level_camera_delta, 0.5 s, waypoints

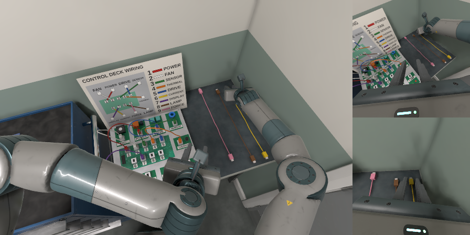R 241 763 601, -5 64 76, 100 1 6, 29. L 38 546 192, 17 69 70, 97 0 -23, 37. Base. Camera 805, -4 87 49, 100 5 0

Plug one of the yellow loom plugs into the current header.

R501523513500500500500 L500500500 B500500500
